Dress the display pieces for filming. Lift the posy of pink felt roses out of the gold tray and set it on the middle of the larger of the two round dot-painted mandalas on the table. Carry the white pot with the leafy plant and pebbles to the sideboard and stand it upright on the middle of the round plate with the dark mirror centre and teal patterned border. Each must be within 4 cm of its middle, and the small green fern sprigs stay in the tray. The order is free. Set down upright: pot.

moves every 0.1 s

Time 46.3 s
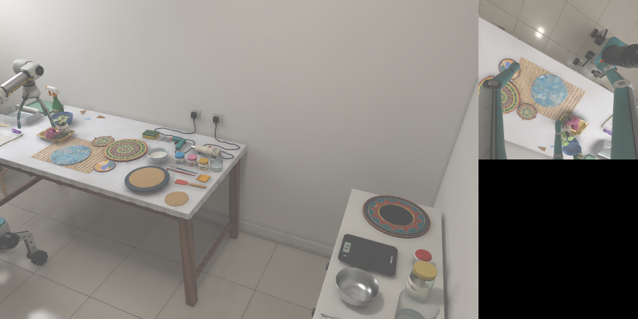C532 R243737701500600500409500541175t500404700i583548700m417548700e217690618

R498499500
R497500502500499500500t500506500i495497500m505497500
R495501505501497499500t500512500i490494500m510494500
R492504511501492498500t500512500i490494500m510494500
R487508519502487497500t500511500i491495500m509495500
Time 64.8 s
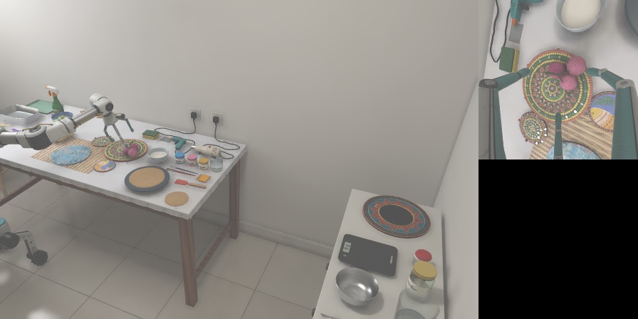C532 R337784741523594526446535423134t500427700i564537700m437537700e263730654

R519499502483486511500
R518502503483486511500
R517504502485487510500
R514504502486488509500
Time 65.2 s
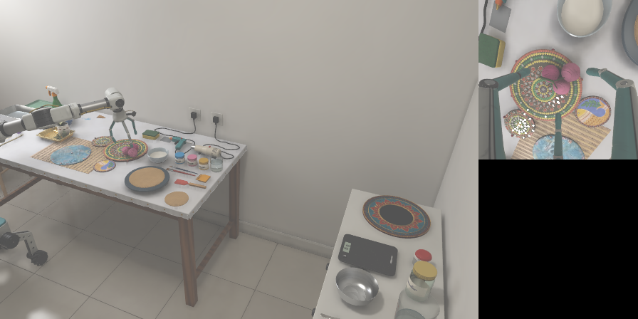C532 R343785740508599510455512412134t500427700i564537700m437537700e264718678

R509504502490491507500
R504502502493493505500
R500501501496496502500
R497499500
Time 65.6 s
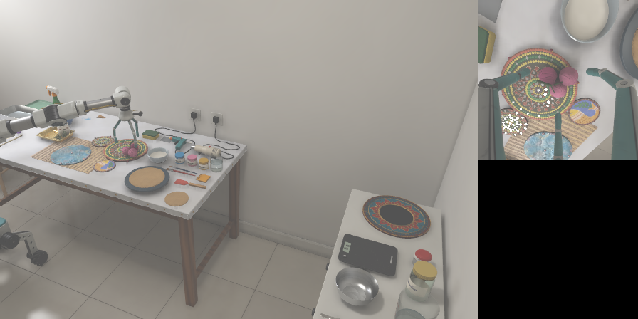C532 R346786740500600501462501408134t500427700i564537700m437537700e265726700

hold
hold
hold
R495505498t500502500i498499500m502499500
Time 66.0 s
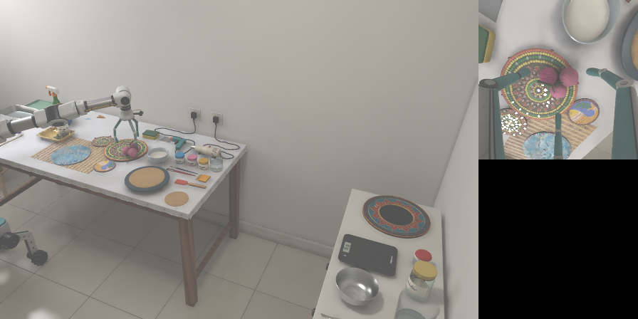C532 R346786741500600500463500407134t500427700i564537700m437537700e264727701

R495511498t500503500i495497501m505497501
R494520497500501500500t500504500i494496501m506496501
R494526497t500501500i499499500m501499500
R495529497500502500500t500499500i502501499m498501499
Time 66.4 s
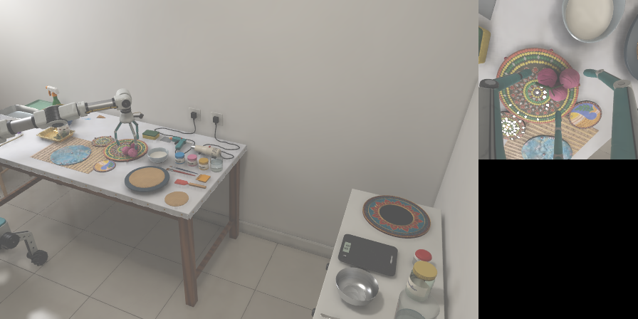C532 R346791741500600500462500407123t500430700i559534700m442534700e265727698

R496529498i503502499m497502499
R496525499
R496518499
R495510499
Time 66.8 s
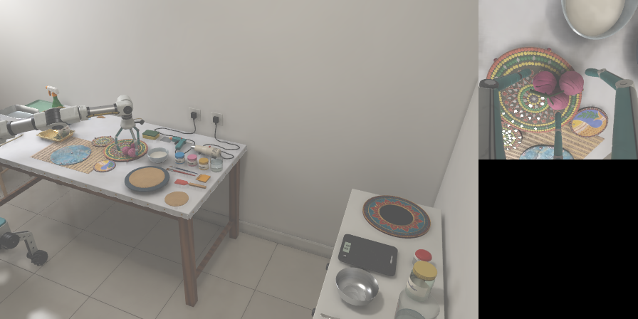C532 R346800741500600500461500408129t500429700i561535699m439535699e266729696

hold
hold
R496499498
hold
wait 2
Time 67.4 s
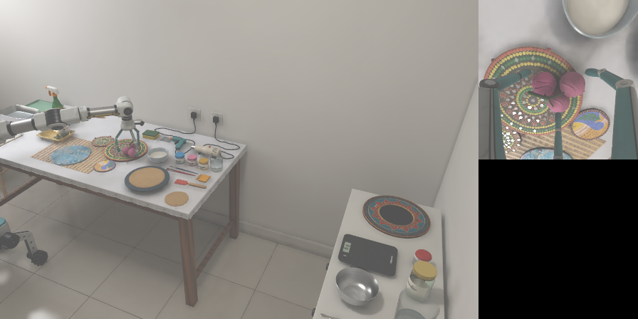C532 R346802741500600500461500408129t500429700i561535699m439535699e266729695

hold
R494498497
hold
hold
hold
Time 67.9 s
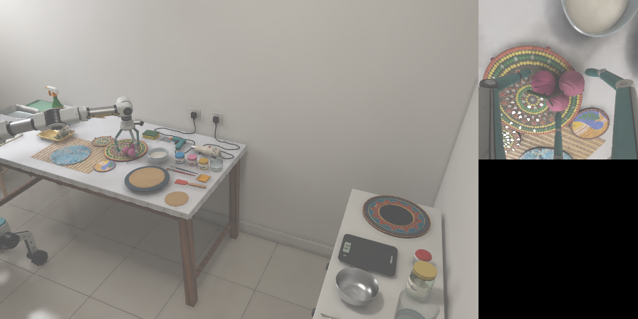C532 R345802740500600500461500408129t500429700i561535699m439535699e266729694

hold
Rt500501500i498499500m502499500
Rt500504500i495497500m505497500
hold
Rt500504500i495497500m505497500
Rt500504500i495497500m505497500
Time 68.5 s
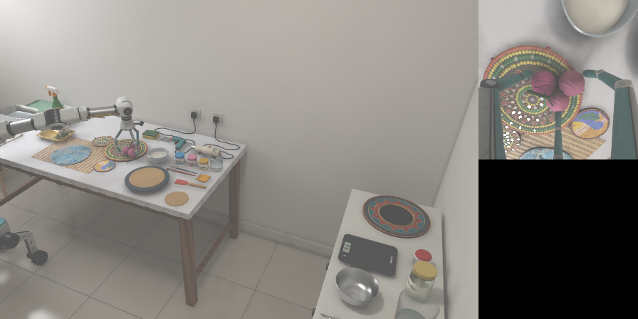C532 R345802740500600500461500408119t500433700i557533699m443533699e266729694

Rt500504500i495497500m505497500
Rt500504500i495497500m505497500
Rt500504500i499500500m505497500
Rt500502500i495498500
Rt500504500i493496500m506497500
R496497499
R496493499
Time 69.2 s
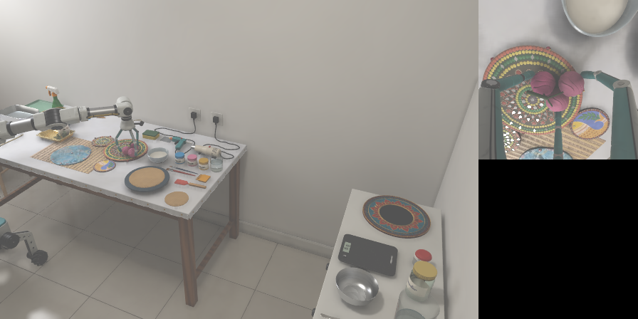C532 R345802740500600500461500408109t500437700i552530699m449530699e266729694

R495488499
R492482503
R487480508
R480483516
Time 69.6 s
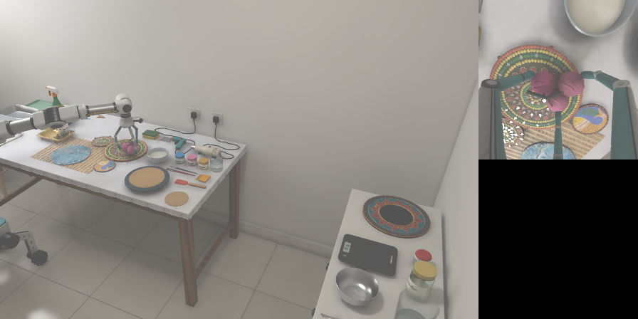C532 R344797742500600500461500408108t500438700i552530699m449529699e266727694

R474489524
R470494528
R469497529
R474500524e500499505
